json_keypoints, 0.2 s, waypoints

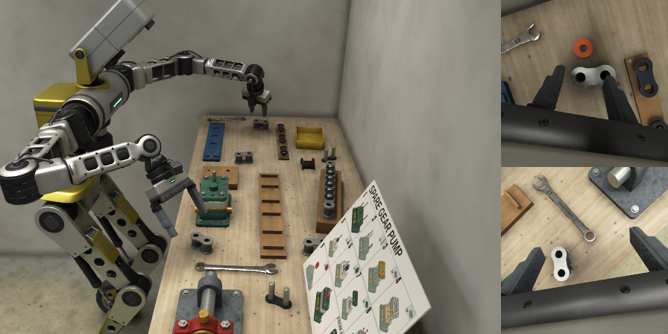R 415 -410 133, 52 -27 -81, -46 -89 0, 110. L 530 496 81, 8 43 -90, 91 -41 -12, 50. Base. Camera 642 -1411 826, -6 88 -47, 100 8 2
{"right": {"points": [352.1, -376.8, 229.9, 444.7, -352.1, 132.8, 385.0, -467.4, 133.3]}, "left": {"points": [520.1, 444.3, 188.5, 561.2, 482.2, 76.7, 498.0, 510.6, 84.9]}, "base": [0.0, 0.0, 0.000]}

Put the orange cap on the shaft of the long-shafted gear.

{"right": {"points": [352.1, -376.8, 229.9, 444.8, -352.1, 132.8, 384.9, -467.5, 133.3]}, "left": {"points": [525.5, 472.7, 176.2, 569.6, 518.4, 68.5, 501.9, 535.5, 70.7]}, "base": [0.1, 0.0, 0.000]}
